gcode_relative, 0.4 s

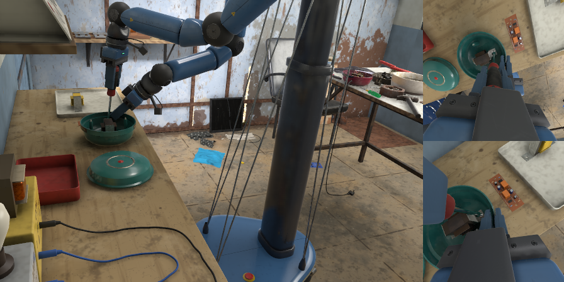R 531 -178 857, 65 -28 -71, -42 -91 -2, 11. L 546 -143 980, 13 -3 -99, -56 -83 -5, 30. Base. Camera 710 1100 1350, -36 -84 -41, -93 36 8

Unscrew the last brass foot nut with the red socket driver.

T1 G91 G1 X0.0 Y0.0 Z0.0 A0.0 B0.0 C0.0 S0.1
T2 G91 G1 X7.2 Y-1.8 Z0.5 A2.1 B2.4 C-14.2 S0.0
